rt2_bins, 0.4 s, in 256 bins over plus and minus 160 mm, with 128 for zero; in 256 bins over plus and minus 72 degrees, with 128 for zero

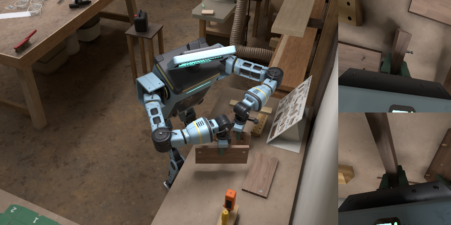R 495 -104 941, 1 0 -100, -80 60 0, 18. L 424 96 870, 0 0 -100, 51 -86 0, 18. Base. Camera 1334 -937 2312, -62 39 -68, 57 82 -5

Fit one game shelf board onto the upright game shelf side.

0 145 147 110 128 128 182 255 128 128 128 128 128 128 255 128 128 128
